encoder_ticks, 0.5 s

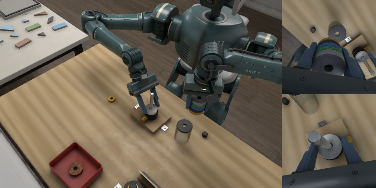R joints 99 54 -94 128 -89 52 11, 401 -68 888, 25 56 -79, 91 -42 -2, 49. L joints 123 32 -95 100 120 -97 91, 406 105 1012, 0 0 -100, 39 -92 1, 49. Torso joints 247. Base. Camera 943 215 1639, -57 -35 -74, -53 85 1
3176,2659,980,3501,1031,2641,2172,49,3448,2410,967,3181,3410,941,3086,49,247,0,0,2048

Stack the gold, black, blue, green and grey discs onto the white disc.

3166,2661,975,3501,1019,2634,2171,59,3448,2409,967,3180,3410,940,3086,43,247,0,0,2048
